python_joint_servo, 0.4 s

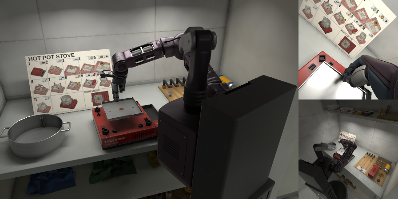R joints 121 19 -118 93 96 -71 91, 532 -30 116, -22 11 -97, 91 -34 -24, 0, tips 13 34 104, 19 42 105, 5 44 104, -9 36 47, -18 36 43. Torso joints 538. Base. Camera -339 466 643, 69 -55 -47, -62 -79 1
arm.servo_j([2.112, 0.330, -2.068, 1.616, 1.667, -1.237, 1.580])
arm.gripper.move(0.000)
arm.move_thumb(0.013, 0.034, 0.104)
arm.move_index(0.019, 0.042, 0.105)
arm.move_middle(0.005, 0.044, 0.104)
arm.move_ring(-0.009, 0.036, 0.047)
arm.move_little(-0.018, 0.036, 0.043)
torso.move(0.538)
base.move(0.000, 0.000, 0.000)

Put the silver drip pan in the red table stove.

arm.servo_j([2.083, 0.332, -2.080, 1.632, 1.635, -1.215, 1.607])
arm.move_thumb(0.019, 0.072, 0.079)
arm.move_index(0.015, 0.023, 0.095)
arm.move_middle(0.003, 0.025, 0.092)
arm.move_ring(-0.009, 0.035, 0.047)
arm.move_little(-0.018, 0.036, 0.042)
